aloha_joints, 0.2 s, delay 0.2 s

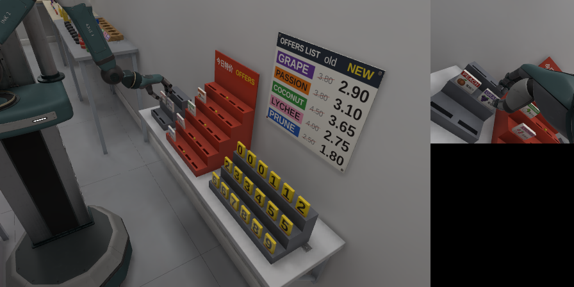R joints -90 37 128 -47 0, 46 553 145, 0 42 -91, 0 91 42, 20, tips 15 29 124, 24 64 125, 7 65 125. Torso joints 665. Base. Camera 1059 175 688, -68 43 -60, 52 85 2
[-1.570, 0.639, 2.235, -0.815, -0.004, 0.21, 0.015, 0.029, 0.124, 0.024, 0.064, 0.125, 0.007, 0.065, 0.125, 0.665, 0.000, 0.000, 0.000]

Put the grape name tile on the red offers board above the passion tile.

[-1.569, 0.671, 2.188, -0.799, -0.004, 0.21, 0.015, 0.029, 0.124, 0.024, 0.065, 0.126, 0.007, 0.065, 0.125, 0.665, 0.000, 0.000, 0.000]
